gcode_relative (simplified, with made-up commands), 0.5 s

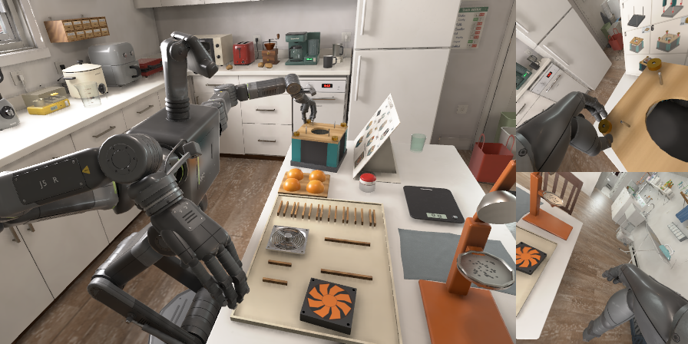R 274 -455 1068, 0 0 -100, 94 -35 0, 96, tips 15 -12 123, 21 106 124, 4 106 125, -13 107 122, -28 104 102. L 350 727 918, 0 0 -100, -54 -84 0, 32, tips 15 -23 124, 24 -70 125, 7 -70 125, -10 -41 65, -22 -39 59. Base. Camera 444 -799 1452, -21 86 -47, 98 20 -6

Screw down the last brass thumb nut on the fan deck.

T2 G91 G1 X0.1 Y0.2 Z-0.4 A0.1 B-0.2 C48.6 S32.3
T2 M100 (ring) 0.0 1.0 0.2
